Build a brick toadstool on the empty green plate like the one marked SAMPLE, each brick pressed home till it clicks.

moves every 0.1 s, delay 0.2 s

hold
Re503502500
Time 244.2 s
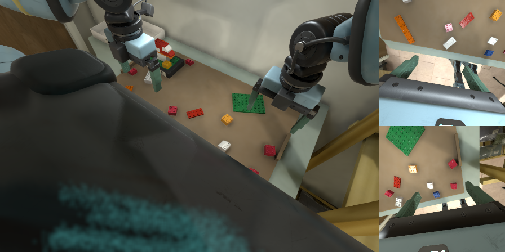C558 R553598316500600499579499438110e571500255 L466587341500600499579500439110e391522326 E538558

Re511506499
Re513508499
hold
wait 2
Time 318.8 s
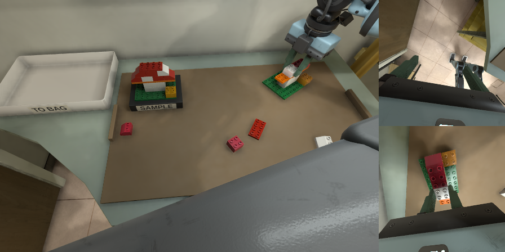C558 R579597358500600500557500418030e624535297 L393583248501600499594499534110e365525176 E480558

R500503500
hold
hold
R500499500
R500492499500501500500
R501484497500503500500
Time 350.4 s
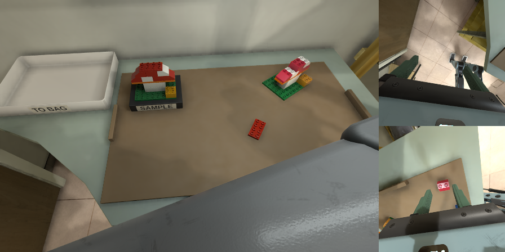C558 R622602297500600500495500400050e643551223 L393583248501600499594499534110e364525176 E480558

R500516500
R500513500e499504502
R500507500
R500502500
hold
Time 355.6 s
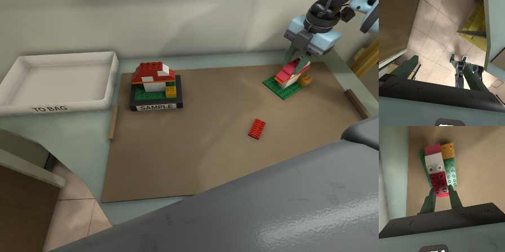C558 R576593357500600501556500417031e624535297 L394583248501600500594499534110e365525177 E480558

hold
R500498500
hold
hold
hold
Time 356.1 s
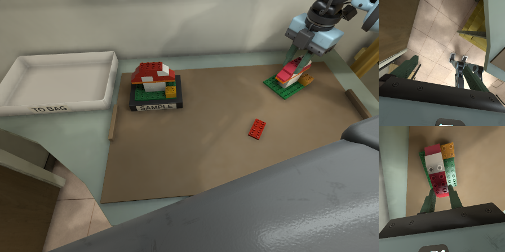C558 R576592356500600500557500418031e624535297 L394583248501600499594499534110e365525176 E480558

R500502500
R500504500500500500512
hold
hold
hold
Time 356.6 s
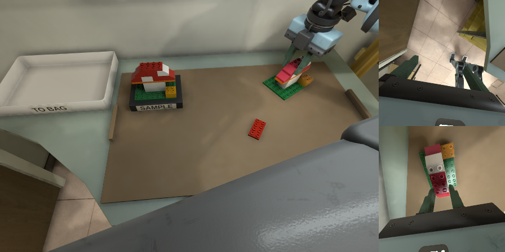C558 R576593356500600500557500418041e624535297 L393583248501600499594499534110e365525176 E480558

R500499500
R499492499500499500500
R497484496500498500500
R490483485500495500500
R482489473500492500508e506495494
R476501464500490500500e506498494
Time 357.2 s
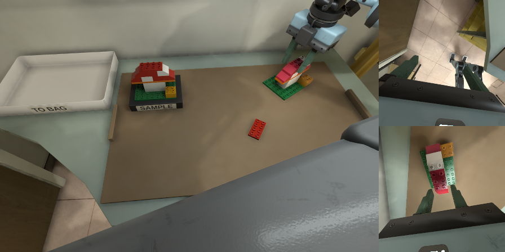C558 R575588355500600500558500419043e624535296 L393583248501600499594499534110e364525176 E480558

R472511459500489500500e506502495
R471516456500489500500e502504498
R471516455500489500500e500502500
R471517456499488500500
R471518458499488500500
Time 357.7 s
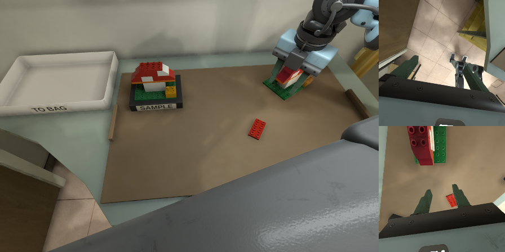C558 R561591334500600501573500431051e626534294 L394583248501600499594499534110e365525176 E480558

R476521465500490501500
R482522473500492501500
R489520484499494500500
R495516493499496500500
R499510498
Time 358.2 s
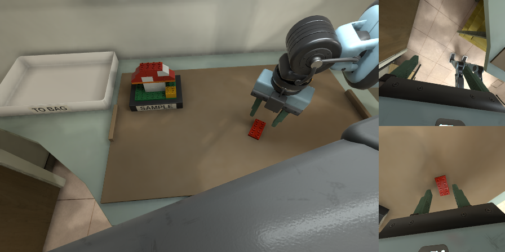C558 R549602316500600501584500446051e623537297 L393583248501600499594499534110e364525177 E480558

hold
hold
hold
R500506501
R501513502
R501515501
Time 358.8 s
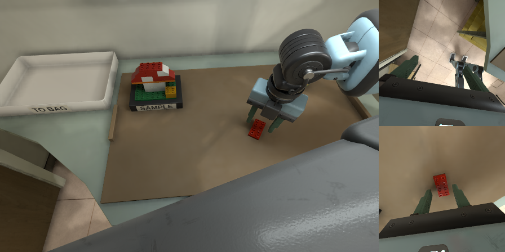C558 R548605315500600500586500448051e622538299 L393583248501600499594499534110e364525176 E480558

R501513500
R500508500
hold
hold
R500500500500500500460
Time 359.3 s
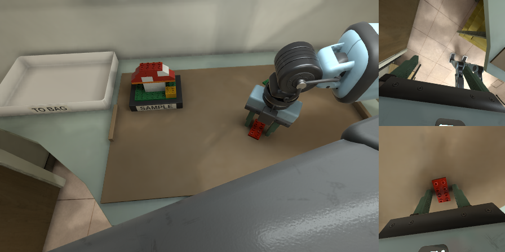C558 R549612315500600500586500448051e622541299 L393583248501600499594499534110e364525176 E480558

R500500500500500500460
R500500500500500500460
R500500500500500500469
R500498500
R501491501500501500500
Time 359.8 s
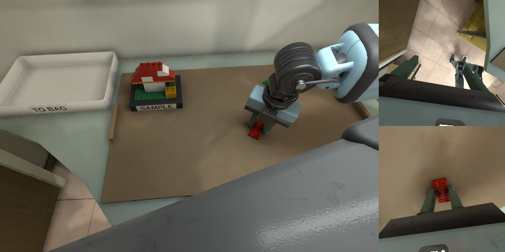C558 R549612315500600500586500448031e622541299 L393583248501600499594499534110e364525176 E480558

R502482502500503500500e504491497
R505473506500505500500e505488495
R509466512500506500500
R516464522500508500500
R523467530500509500500
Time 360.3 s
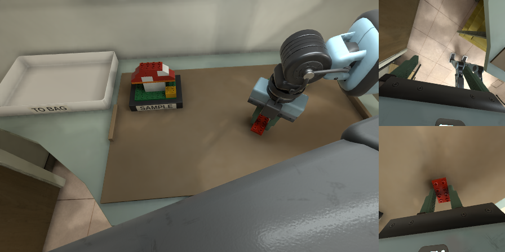C558 R550605316500600500583500445031e623537298 L394583248501600499594499534110e365525176 E480558

R528472536500510500500
R529478539500510499500
R531483542500509499500
R531486542500509500500
R532490542501510500500
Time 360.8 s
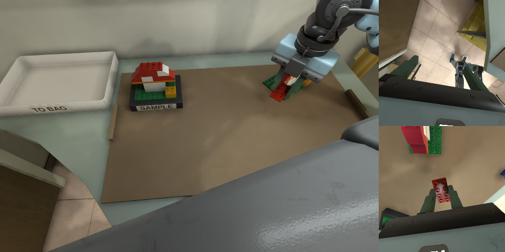C558 R562588333500600500573500432031e627535293 L393583248501600500594499534110e364525177 E480558

R531493542501509499500e495495505 Le500500500
R528497538501508499500e494495507
R523501532501507500500e493497507
R516508521500505500500
R509510512500503499500
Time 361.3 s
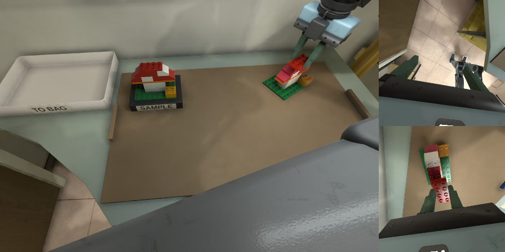C558 R578583354500600500561500420031e626533294 L394583248501600500594499534110e364525176 E480558

R503507505501502499500
hold
hold
hold
R500502500
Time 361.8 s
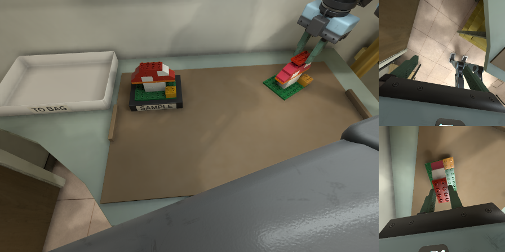C558 R583586361500600500556500417031e624533296 L394583248501600500594499534110e365525176 E480558

R500504501
R500506501
R500506501
hold
R500501501
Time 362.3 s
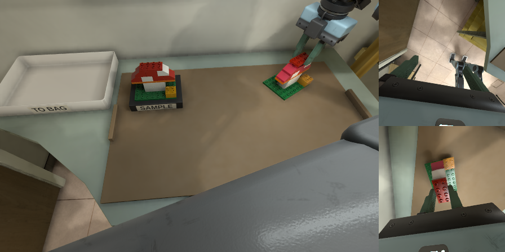C558 R583588361500600500556500417031e624533296 L394583248501600499594499534110e365525176 E480558

R499501500
R498501499
R499501498
R501501498
R503501499
R503501501
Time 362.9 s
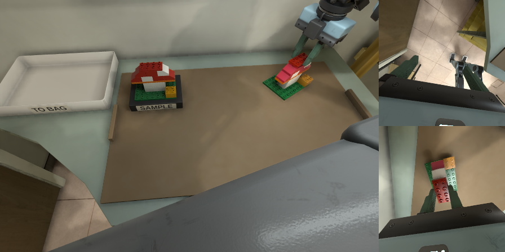C558 R582588361500600500556500417031e624534296 L394583248501600499594499534110e365525176 E480558

R501501501
R499503501
R499511500
R499518501
R500521500
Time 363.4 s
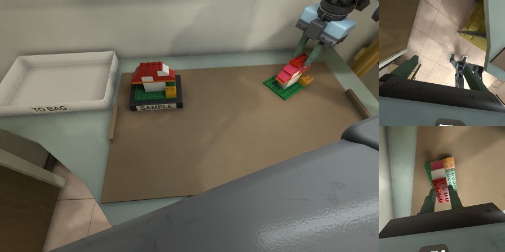C558 R583589361500600500556500417031e624534296 L394583248501600500594499534110e365525177 E480558

R500520500
R500509500
R500498500
R499496500
R499496500
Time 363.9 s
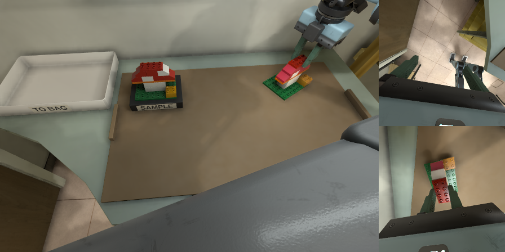C558 R583590361501600501556501417031e625534297 L394583248501600500594499534110e365525177 E480558

hold
hold
hold
hold
R500498500
